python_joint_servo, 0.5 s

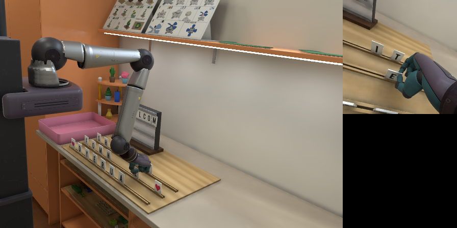R joints 10 93 -12 106 -25 -66 25, 422 -59 49, 11 23 -97, 99 -9 9, 0, tips 17 38 106, 19 52 108, 6 43 71, -10 41 63, -21 39 57. Torso joints 961. Base. Camera -298 -1041 696, 64 71 -28, 75 -65 8
arm.servo_j([0.167, 1.619, -0.217, 1.846, -0.432, -1.155, 0.443])
arm.gripper.move(0.000)
arm.move_thumb(0.017, 0.038, 0.106)
arm.move_index(0.019, 0.052, 0.108)
arm.move_middle(0.006, 0.043, 0.071)
arm.move_ring(-0.010, 0.041, 0.063)
arm.move_little(-0.021, 0.039, 0.057)
torso.move(0.961)
base.move(0.000, 0.000, 0.000)

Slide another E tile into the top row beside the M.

arm.servo_j([0.108, 1.342, -0.211, 2.017, -0.449, -1.049, 0.485])
arm.move_thumb(0.019, 0.053, 0.097)
arm.move_index(0.022, 0.037, 0.098)
arm.move_middle(0.006, 0.043, 0.066)
arm.move_ring(-0.010, 0.041, 0.058)
arm.move_little(-0.021, 0.040, 0.053)
